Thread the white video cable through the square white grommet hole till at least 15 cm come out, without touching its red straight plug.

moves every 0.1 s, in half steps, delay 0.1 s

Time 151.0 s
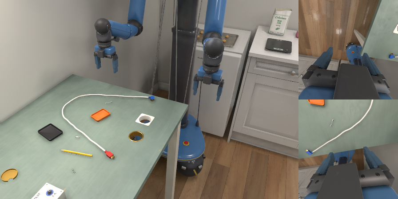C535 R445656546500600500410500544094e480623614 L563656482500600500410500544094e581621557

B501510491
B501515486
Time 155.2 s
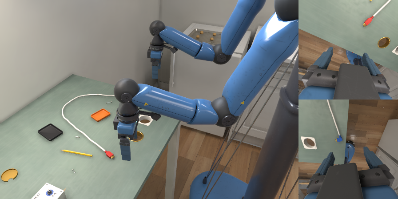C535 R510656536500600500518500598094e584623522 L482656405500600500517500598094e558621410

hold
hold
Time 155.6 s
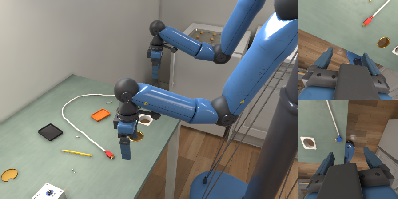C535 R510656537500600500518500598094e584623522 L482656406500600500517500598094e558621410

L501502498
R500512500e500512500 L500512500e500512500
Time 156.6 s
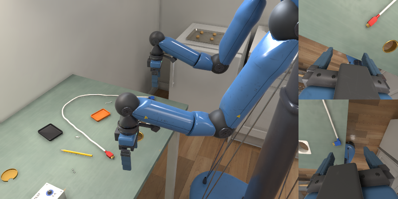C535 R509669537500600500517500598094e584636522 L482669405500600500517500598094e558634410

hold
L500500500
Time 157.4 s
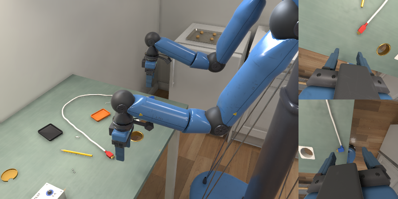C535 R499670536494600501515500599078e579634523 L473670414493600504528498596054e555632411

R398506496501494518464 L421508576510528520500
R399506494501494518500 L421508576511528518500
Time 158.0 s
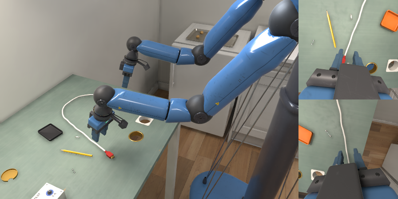C535 R466673534474597502509501600034e561625524 L446673439477595520558497581034e540624417

R410510497502494517500 L429512572510526517500
R430510497502496514500 L444510555506520515500
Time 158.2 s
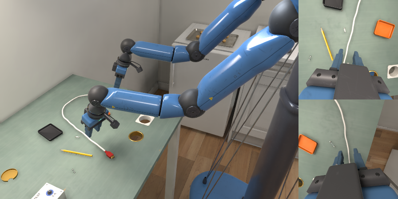C535 R455674534468595502507501600034e555621524 L438674447473593526566498575034e535620419

R454506498502498511500 L464506535504514511500
R478502499501498506500 L484502518505508506500
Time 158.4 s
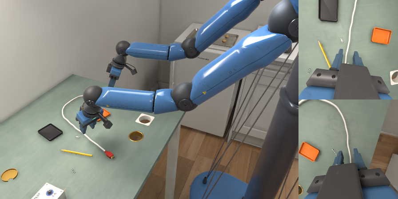C535 R448676534464593502506500600034e549616524 L432676453471591530571500570034e529614422

L496498505
hold
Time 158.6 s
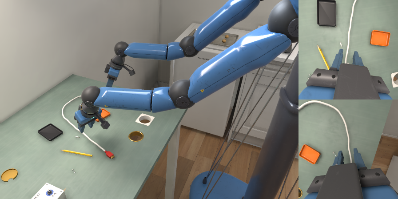C535 R446676534463593502505500600034e547614524 L431676454470590532573500568034e527612422

hold
hold
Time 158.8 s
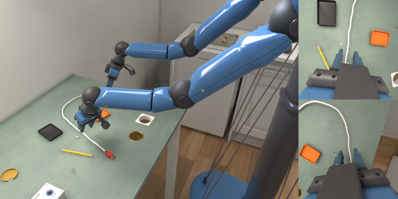C535 R447676534463593502505500600034e547614524 L431675454470590532573500568034e527612422

hold
L499500502
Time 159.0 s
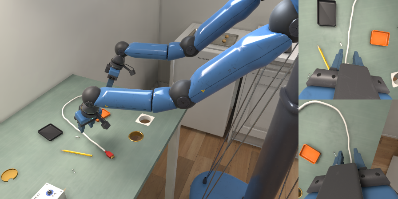C535 R447676534463593502505500600034e548614524 L431675454470590532573500568034e527612422

R499500502 L499500502
hold
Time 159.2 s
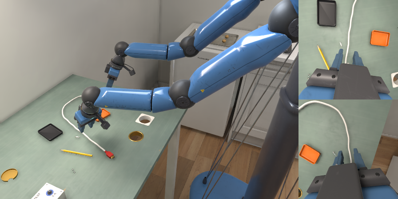C535 R446676534463593502505500600034e547615524 L431676454470590532573500568034e527612422

hold
hold
R503516500 L500516500
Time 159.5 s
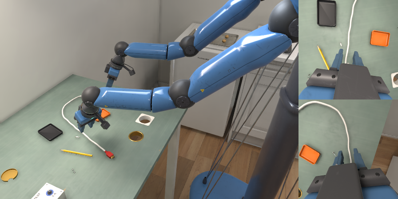C535 R446676534463593502505500600034e547614524 L431676454470590532573500568034e527612422

R503534500 L501534498
R502544501 L501544498
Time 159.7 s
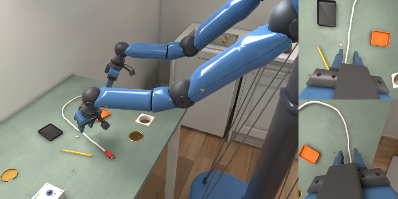C535 R446677534463593502505500600034e547614524 L431677454470590532573500568034e526612422

R502546501 L498546499
R502538501 L500538500
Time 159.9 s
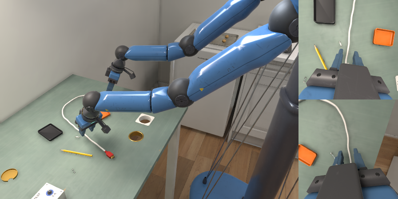C535 R447682534463593502505500600034e546614524 L431682454470590532573500568034e525610422

R500526500 L501526498
R500512500 L501512498
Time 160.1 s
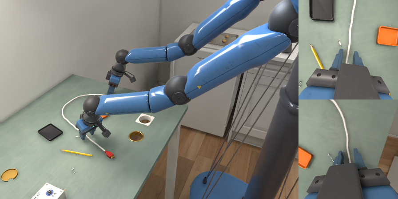C535 R447687534463593502505500600034e545612525 L431687454470590532573499568034e523608423

hold
L502504501
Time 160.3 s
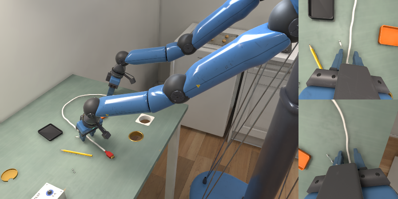C535 R447688534463593502505500600034e545612525 L431688454470590532573500568034e522607423

hold
hold
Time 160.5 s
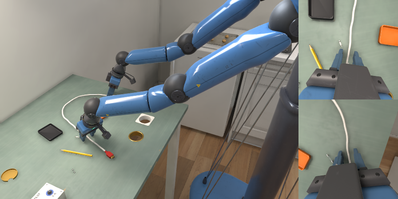C535 R447688534463593502505500600034e545612525 L431688454470590532573500568034e522607423

R500502500500500500466 L502504501498500499466
hold
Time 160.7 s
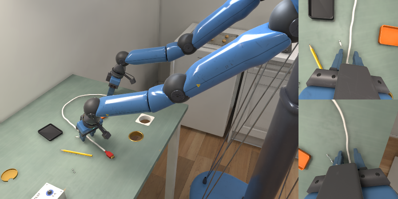C535 R447688534463593502505500600034e545612525 L431688454470590532573500568034e522607423

hold
hold
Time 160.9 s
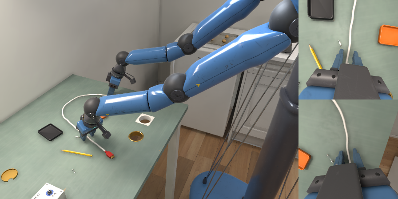C535 R447688534463593502505500600022e545612525 L431688454470590532573500568024e522607423

hold
hold
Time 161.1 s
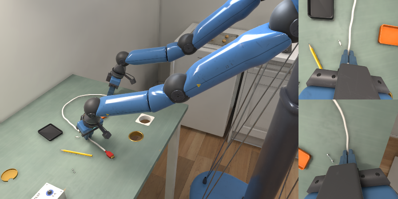C535 R447688534463593502505500600006e545612524 L431688454470590532573500568006e522607423

hold
hold
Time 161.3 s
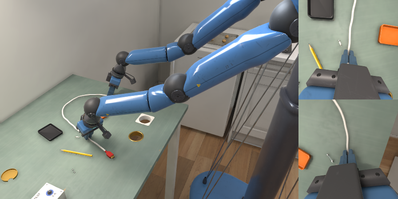C535 R447688534463593502505500600006e545612525 L431688454470590532573500568006e522607423

R500484497500500503500 L503498500502502501500
R500462493501500506500 L508492496503504502500
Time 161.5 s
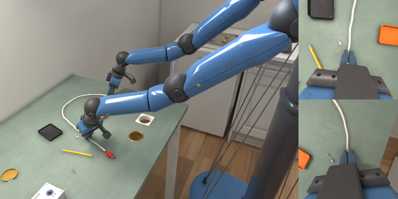C535 R447688534463593502505500600006e545612525 L431688454470590532573500568006e522607423

R503438482500500510500 L513484492505504504500
R508418473501500516500 L520476490506506505500
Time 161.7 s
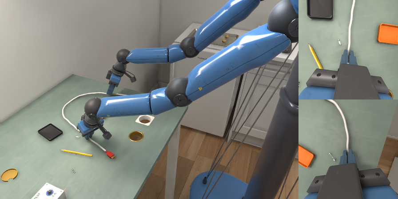C535 R447683533460592502505500600006e548615524 L432687454470589534574500567006e525610422

R513408462501500518500 L528472486508508506500
R514406451502500521500 L529472484511510506500
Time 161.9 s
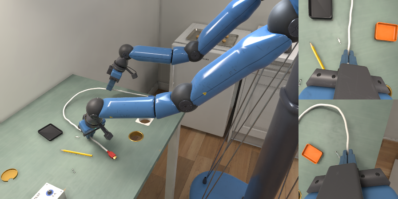C535 R448673530454589502505500600006e553620522 L434684452469588537576500565006e529615420

R514410445502500524500 L529476484509510504500
R514412441501500526500 L528478486508510506500
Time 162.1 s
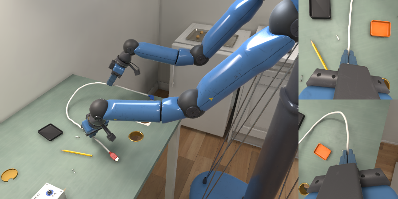C535 R450663524447585503505500600006e559624520 L438681450468586541578499562006e534619418

R514412441501500526500 L527482488508510506500
R516416439501500526500 L528482486510510507500
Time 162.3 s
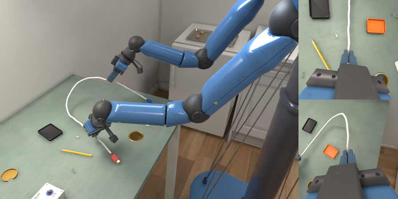C535 R452653518439579503505500600006e564627517 L441679449468584545581499559006e538623416

R518424436502500524500 L529484484511510506500
R519436432502500521500 L531486486509510504500
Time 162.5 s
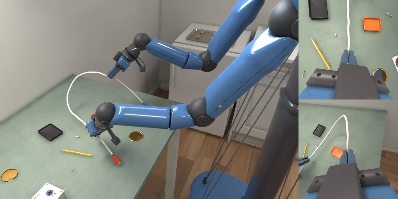C535 R453644511432573504505500600006e568629515 L444677447468581549583499556006e542625415

R518454433501500516500 L531484486508510506500
R517468438500500513500 L529486484510510507500
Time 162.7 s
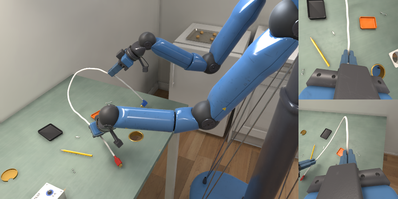C535 R456638503426568504505500600006e571630512 L448676446468579553585499553006e545627413

R517478438500500510500 L525488486509508504500
R517484440500498507500 L523490490506508505500
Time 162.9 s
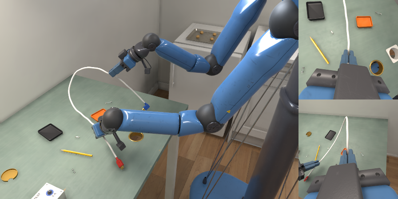C535 R458635496424564504506500600006e573631510 L451674444468576557587500550006e549629411

R514490451501498506500 L516492492505506504500
R512494464500500503500 L512494494503504502500
